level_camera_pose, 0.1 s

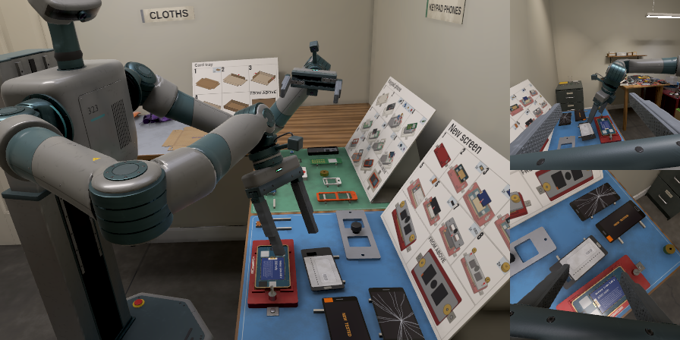R 54 486 701, 28 91 -31, -72 -1 -69, 96. L 126 264 1029, -22 7 -97, -97 -12 21, 128. Camera 576, -3 42 91, 100 7 0
R514622425528591469428499431096 L531566507478507403403488521128

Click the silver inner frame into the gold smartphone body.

R522624426514588455407497464096
